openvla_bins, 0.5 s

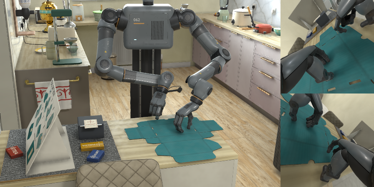R 90 129 1959, -15 95 28, -36 21 -91, 28, tips 18 16 107, 27 77 109, 6 44 75, -13 40 67. L 217 170 1841, 3 96 29, 91 -14 38, 36, tips 17 -19 123, 26 -71 124, 6 -73 124, -15 -73 121. Base. Camera 1686, 0 -94 -34

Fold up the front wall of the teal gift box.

129 142 127 128 128 128 73 128 128 128 128 128 128 128 128 128 128 128 128 128 128 128 128 128 128 99 128 127 127 128 126 129 128 128 128 128 128 128 128 128 128
